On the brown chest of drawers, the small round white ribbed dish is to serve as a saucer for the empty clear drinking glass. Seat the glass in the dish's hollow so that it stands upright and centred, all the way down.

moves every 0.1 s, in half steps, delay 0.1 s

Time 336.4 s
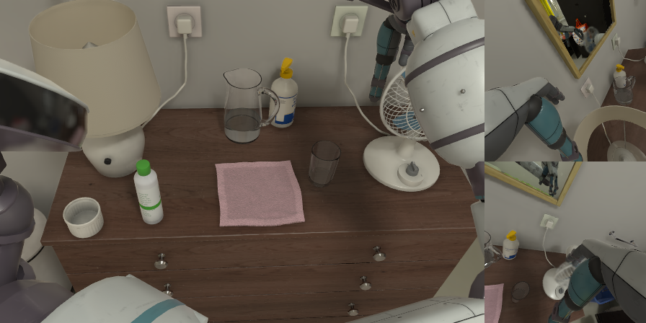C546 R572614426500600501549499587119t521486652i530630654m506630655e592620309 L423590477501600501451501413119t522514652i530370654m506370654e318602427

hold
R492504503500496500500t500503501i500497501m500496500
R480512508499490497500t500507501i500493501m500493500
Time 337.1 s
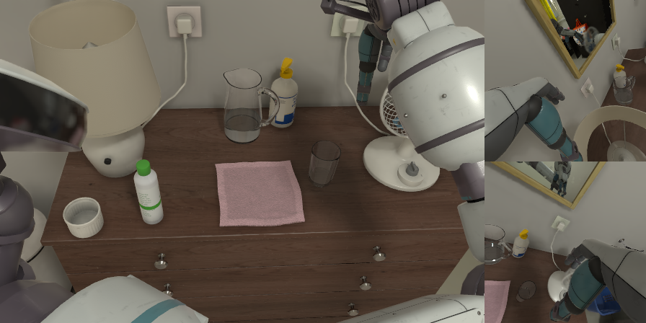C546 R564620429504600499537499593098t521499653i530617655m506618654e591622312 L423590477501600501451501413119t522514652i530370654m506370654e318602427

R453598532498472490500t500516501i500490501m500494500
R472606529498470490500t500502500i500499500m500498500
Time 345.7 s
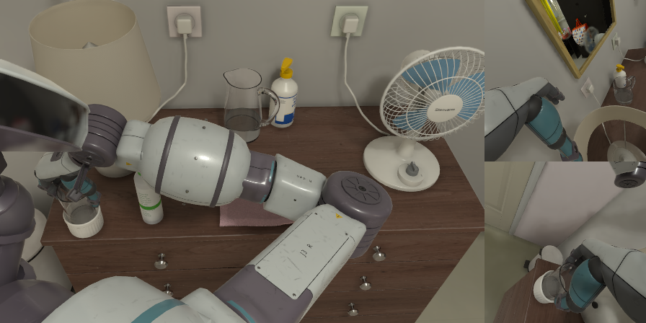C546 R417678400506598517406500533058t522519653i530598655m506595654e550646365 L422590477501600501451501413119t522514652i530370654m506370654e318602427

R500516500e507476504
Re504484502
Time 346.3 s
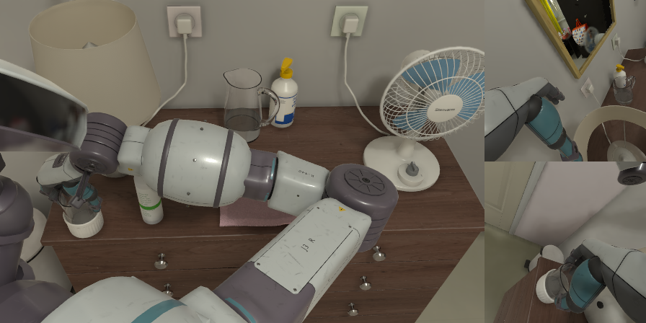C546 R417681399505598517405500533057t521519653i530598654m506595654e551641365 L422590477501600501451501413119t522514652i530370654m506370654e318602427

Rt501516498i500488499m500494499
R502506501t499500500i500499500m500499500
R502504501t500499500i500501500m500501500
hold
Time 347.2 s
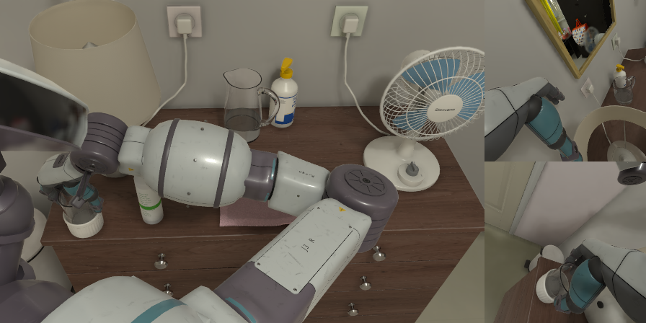C546 R417682399505598517405500533064t521516653i530602655m506599654e551641365 L422590477501600501451501413119t522514652i530370654m506370654e318602427

R500470500i500507500m500509500
R500446500i500503500
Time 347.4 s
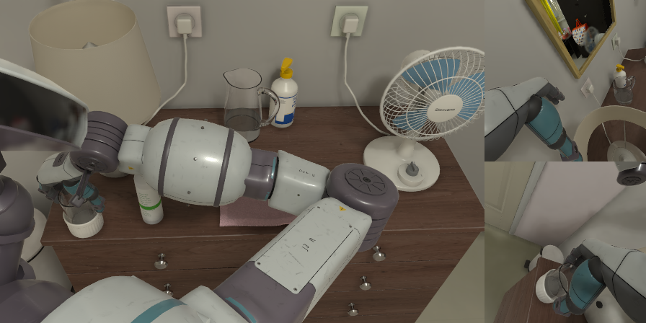C546 R417680399505598517405499533078t521509653i530609655m506606654e551641365 L422590477501600501451501413119t522514652i530370654m506370654e318602427

R504426497t500499500i499500500
R512414486i500499500
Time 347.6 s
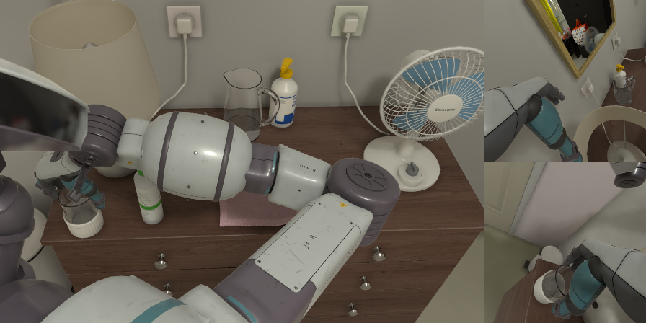C546 R417676399505598517406500533085t521505653i530612655m506610654e551638366 L422590477501600501451501413119t522514652i530370654m506370654e318602427

R523416471i500499500
R535434461
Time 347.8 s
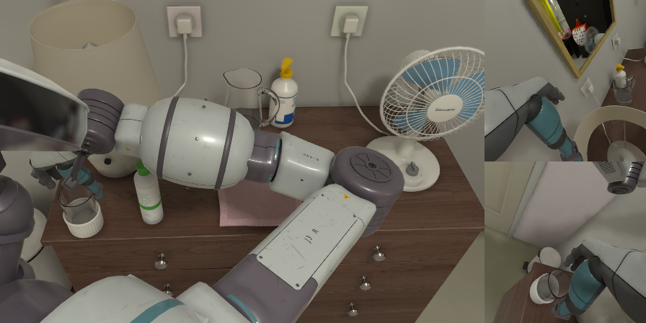C546 R418667398505598517406499533086t521505653i530611655m506611654e552632367 L422590477501600501451501413119t522514652i530370654m506370654e318602427

R538458459
R530478466498500499500
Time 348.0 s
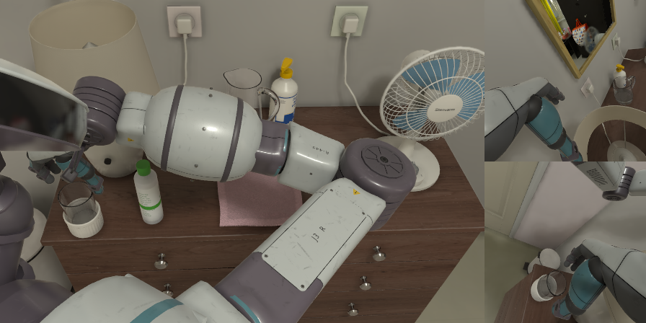C546 R421659395505598517405499533086t521505653i530611655m506611654e555627365 L422590477501600501451501413119t522514652i530370654m506370654e318602427

R521488477
R511496487
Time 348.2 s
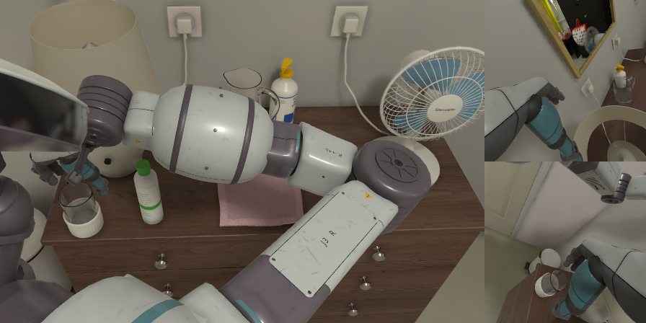C546 R425657391505598517405499533086t521505653i530611655m506611654e558626363 L422590477501600501451501413119t522514652i530370654m506370654e318602427

hold
hold
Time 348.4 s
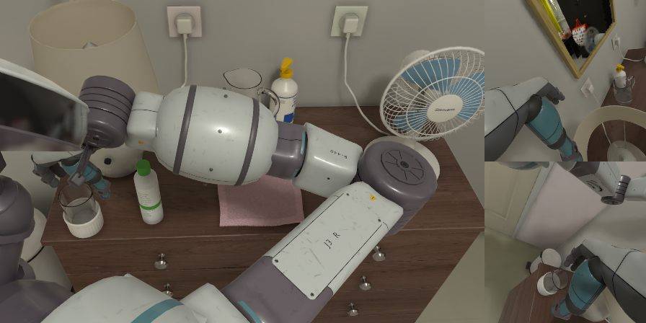C546 R426656389505598517405500533086t521505653i530611655m506611654e560625362 L422590477501600501451501413119t522514652i530370654m506370654e318602427

hold
hold
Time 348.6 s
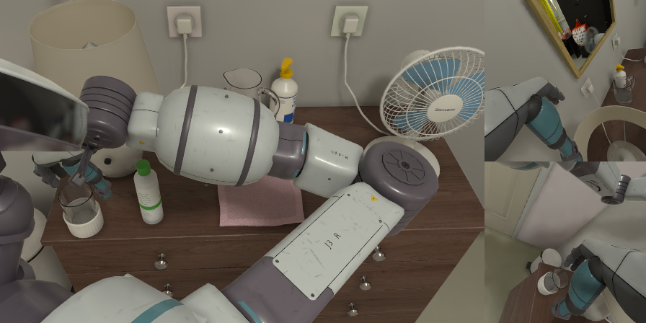C546 R426656389505599516405500533086t521505653i530611655m506611654e560625362 L423590477501600501451501413119t522514652i530370654m506370654e318602427

hold
hold
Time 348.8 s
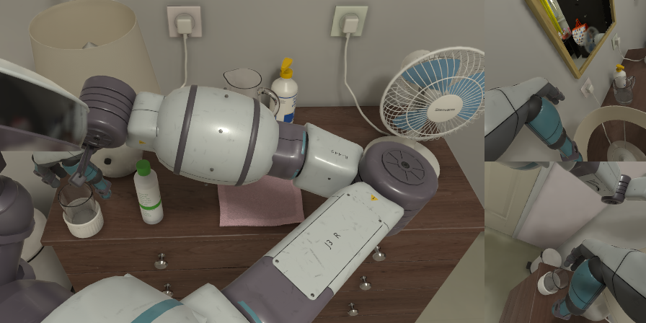C546 R426656389505599516405500533086t521505653i530611655m506611654e560625362 L423590477501600501451501413119t522514652i530370654m506370654e318602427

hold
hold
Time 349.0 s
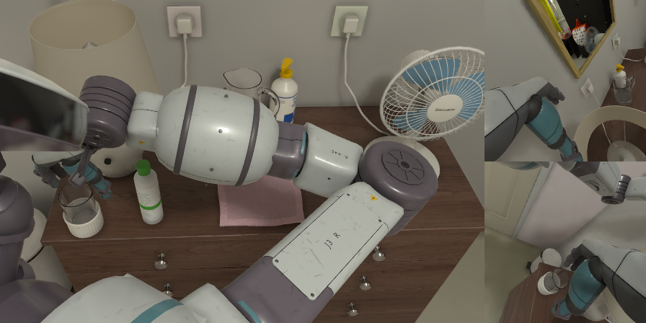C546 R426656389505599516405500533086t521505653i530611655m506611654e560625362 L423590477501600501451501413119t522514652i530370654m506370654e318602427

hold
hold
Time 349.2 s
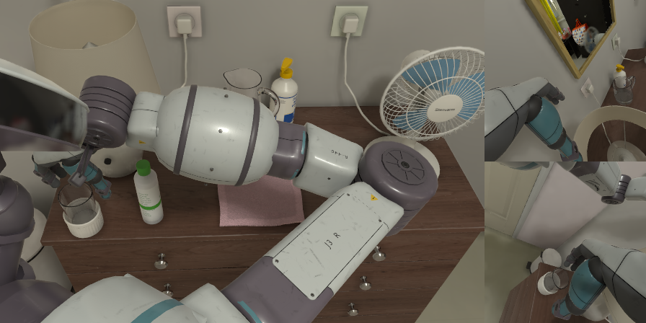C546 R426656389505599516405500533086t521505653i530611655m506611654e560625362 L423590477501600501451501413119t522514652i530370654m506370654e318602427

done
